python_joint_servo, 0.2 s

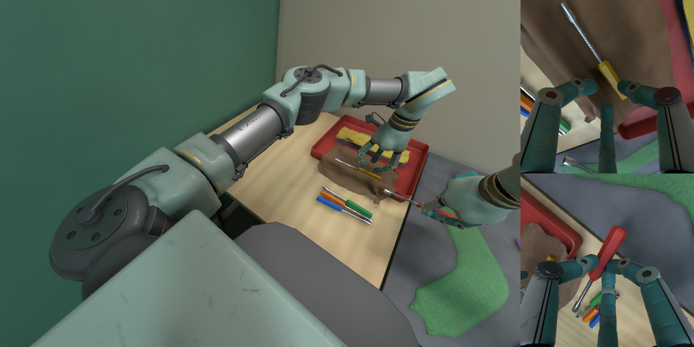R joints 100 39 -95 115 -128 97 43, 511 -152 95, 29 5 -96, -95 -7 -30, 7, tips 0 -20 146, 6 5 146, -6 5 146. L joints 95 3 -97 53 -116 106 16, 616 14 67, 1 0 -100, 100 -1 1, 30, tips 0 23 147, 19 -11 146, -20 -12 146. Torso joints 255. Base. Camera 86 48 486, 49 41 -77, 64 -77 0
right.servo_j([1.748, 0.682, -1.663, 2.012, -2.238, 1.695, 0.754])
right.gripper.move(0.007)
right.move_thumb(0.000, -0.020, 0.146)
right.move_index(0.006, 0.005, 0.146)
right.move_middle(-0.006, 0.005, 0.146)
left.servo_j([1.666, 0.055, -1.691, 0.926, -2.020, 1.849, 0.271])
left.gripper.move(0.030)
left.move_thumb(0.000, 0.023, 0.147)
left.move_index(0.019, -0.011, 0.146)
left.move_middle(-0.020, -0.012, 0.146)
torso.move(0.255)
base.move(0.000, 0.000, 0.000)

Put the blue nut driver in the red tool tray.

right.gripper.move(0.000)
right.move_thumb(0.000, -0.007, 0.140)
right.move_index(-0.009, -0.005, 0.136)
right.move_middle(0.009, -0.005, 0.135)
left.servo_j([1.688, 0.137, -1.671, 1.143, -2.056, 1.832, 0.424])
